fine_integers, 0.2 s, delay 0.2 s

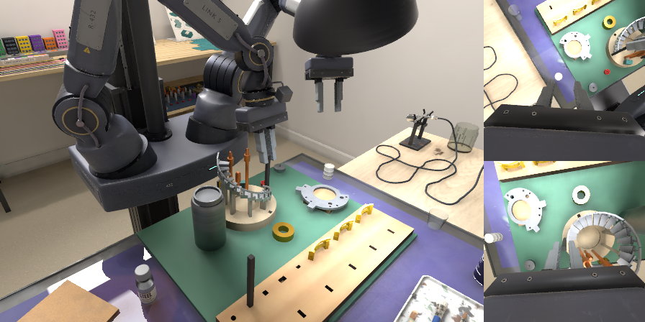R 358 88 132, 26 -1 -97, -4 -100 0, 15. L 359 302 199, 35 -24 -91, -57 -82 0, 35. Base. Camera 795 -361 488, -66 56 -51, 65 76 0
35761,8763,13225,31072,-696,4073,1457,35948,30179,19877,28084,-8818,6243,3495,0,0,0

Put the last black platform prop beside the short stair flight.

39111,4910,18171,31140,-522,4147,2157,35911,30173,19889,28084,-8818,6236,3495,7,-5,1
